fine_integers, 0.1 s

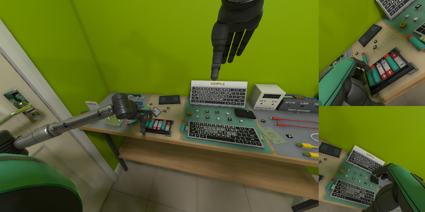R 495 51 337, 0 0 -100, 100 0 0, 96, tips 15 -12 123, 21 106 124, 4 106 125, -13 107 122, -28 104 102. L 462 295 52, 1 1 -100, -98 -21 -1, 53, tips 15 0 124, 17 -93 126, 6 -43 74, -10 -40 66, -22 -40 59. Base. Camera 168 43 447, 68 41 -61, 45 -89 -9
49530,5142,33744,22210,22206,-3,9600,1497,-1211,12304,2111,10567,12423,397,10633,12532,-1253,10670,12162,-2814,10437,10222,46218,29480,5234,-24331,19622,22,5341,1522,29,12401,1719,-9276,12605,626,-4347,7410,-973,-4007,6604,-2182,-3957,5923,0,0,0

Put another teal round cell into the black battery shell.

49444,5101,33785,22206,22206,13,9600,1492,-1200,12307,2112,10562,12425,393,10631,12533,-1256,10666,12164,-2815,10434,10224,49451,30737,8234,-24465,19549,64,5328,1522,9,12402,1594,-9278,12534,628,-4366,7382,-972,-4008,6616,-2169,-3957,5928,4,2,1
